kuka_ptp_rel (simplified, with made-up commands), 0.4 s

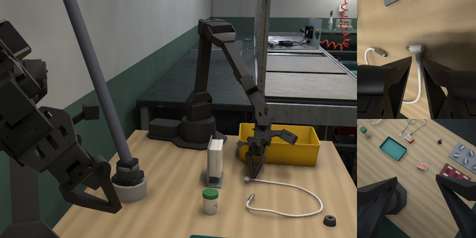R joints -55 -35 110 34 108 85, 233 -529 1111, 37 39 -84, 75 -66 3, 66. L joints 36 8 128 44 32 1, 314 191 821, 3 -48 -88, 1 88 -48, 16. Camera 457 -894 1336, -31 90 -30, 94 33 0

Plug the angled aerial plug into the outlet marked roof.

L: PTP_REL {A1 0.47, A2 0.35, A3 0.78, A4 1.12, A5 -0.94, A6 0.46}
L: GRIP(11.2)
